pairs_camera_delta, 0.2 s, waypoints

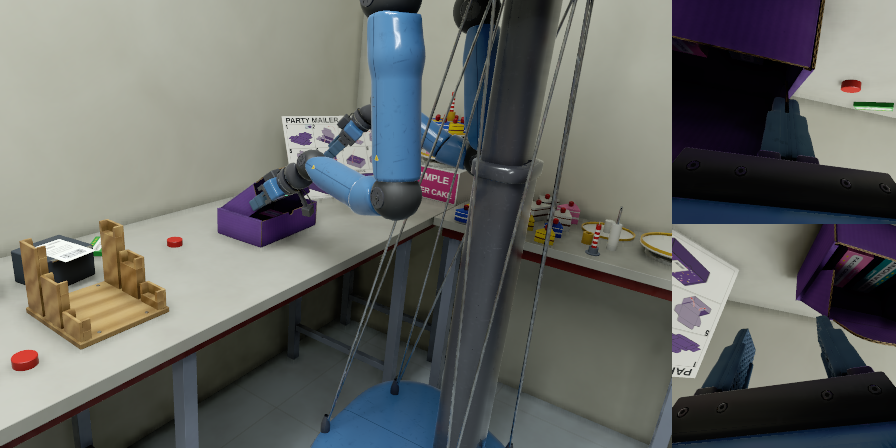R -14 -217 1614, -66 57 49, -21 49 -84, 66. L -210 -53 1432, -69 39 61, -54 28 -79, 2. Camera 559, 6 -94 -34

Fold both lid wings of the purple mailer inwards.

R: position x=-79 y=+26 z=-118 rotation rx=+20.8 ry=-36.2 rz=-48.1 grip=+28 | L: position x=-1 y=+1 z=+0 rotation rx=+0.0 ry=+0.0 rz=-0.3 grip=-2
